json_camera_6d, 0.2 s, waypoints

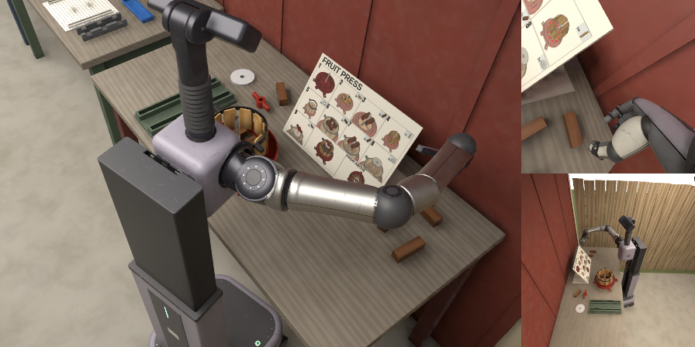R 497 15 1375, -11 74 66, 56 -50 66, 24, tips 13 14 104, 13 64 106, 5 37 62, -8 34 55. Base. Camera 1245, 0 -64 -77
{"arm": {"position": [0.497, 0.015, 1.375], "rotation": [-0.821, -0.442, 0.362, 0.561, -0.502, 0.658], "gripper": 0.024, "thumb": [0.013, 0.014, 0.104], "index": [0.013, 0.064, 0.106], "middle": [0.005, 0.037, 0.062], "ring": [-0.008, 0.034, 0.055]}, "base": [0.000, 0.000, 0.000]}

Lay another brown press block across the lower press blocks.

{"arm": {"position": [0.509, 0.056, 1.408], "rotation": [-0.690, -0.555, 0.464, 0.710, -0.398, 0.580], "gripper": 0.024, "thumb": [0.013, 0.014, 0.104], "index": [0.013, 0.064, 0.106], "middle": [0.005, 0.037, 0.062], "ring": [-0.008, 0.034, 0.055]}, "base": [0.000, 0.000, 0.000]}
